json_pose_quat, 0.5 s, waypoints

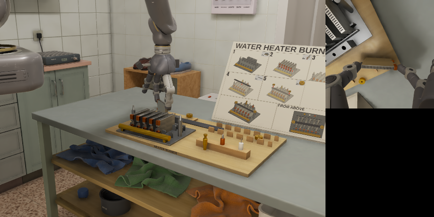R 641 131 71, 0 0 -100, 25 97 0, 93, tips 0 -60 176, 30 125 157, 0 56 178, -30 121 161. Base. Camera -45 -833 389, 56 78 -28, 81 -58 1
{"arm": {"position": [0.641, 0.131, 0.071], "rotation": [0.000, -0.127, -0.992, 0.001], "gripper": 0.093, "thumb": [0.000, -0.060, 0.176], "index": [0.030, 0.125, 0.157], "middle": [0.000, 0.056, 0.178], "ring": [-0.030, 0.121, 0.161]}, "base": [0.000, 0.000, 0.000]}

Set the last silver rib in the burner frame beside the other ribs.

{"arm": {"position": [0.641, 0.131, 0.083], "rotation": [-0.001, -0.131, -0.991, 0.000], "gripper": 0.073, "thumb": [0.000, -0.045, 0.176], "index": [0.030, 0.112, 0.167], "middle": [0.000, 0.032, 0.176], "ring": [-0.030, 0.110, 0.169]}}
